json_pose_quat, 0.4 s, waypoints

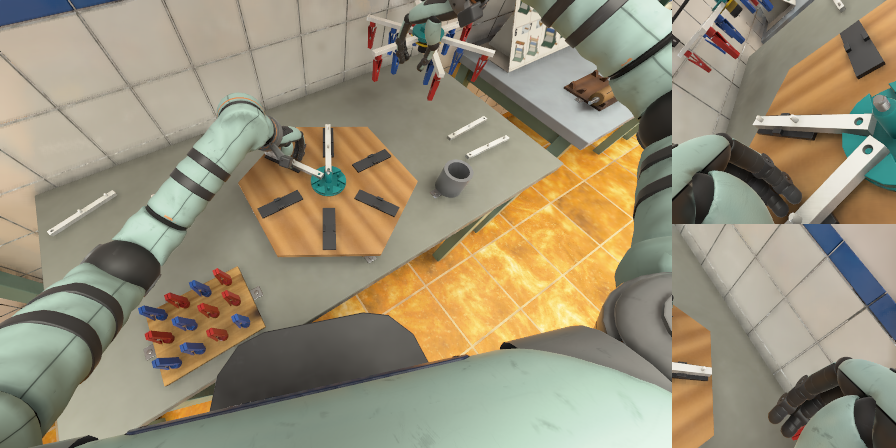R 585 -260 290, 0 1 -100, 82 58 0, 25, tips 12 21 104, 18 59 106, 3 59 105. L 553 -8 98, 0 0 -100, -77 64 0, 19, tips 13 -23 104, 18 -55 106, 3 -56 106. Base. Camera 108 -15 587, 46 -10 -88, -19 -98 2
{"right": {"position": [0.585, -0.260, 0.290], "rotation": [0.001, -0.461, -0.888, -0.003], "gripper": 0.025, "thumb": [0.012, 0.021, 0.104], "index": [0.018, 0.059, 0.106], "middle": [0.003, 0.059, 0.105]}, "left": {"position": [0.553, -0.008, 0.098], "rotation": [0.001, 0.425, -0.905, -0.001], "gripper": 0.019, "thumb": [0.013, -0.023, 0.104], "index": [0.018, -0.055, 0.106], "middle": [0.003, -0.056, 0.106]}, "base": [0.000, 0.000, 0.000]}

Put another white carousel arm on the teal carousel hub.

{"right": {"rotation": [0.001, -0.461, -0.888, -0.002], "thumb": [0.012, 0.020, 0.104]}, "left": {"position": [0.560, 0.044, 0.124], "rotation": [0.001, 0.500, -0.866, -0.001], "gripper": 0.026, "thumb": [0.013, -0.020, 0.105], "index": [0.018, -0.058, 0.106], "middle": [0.003, -0.058, 0.106]}}
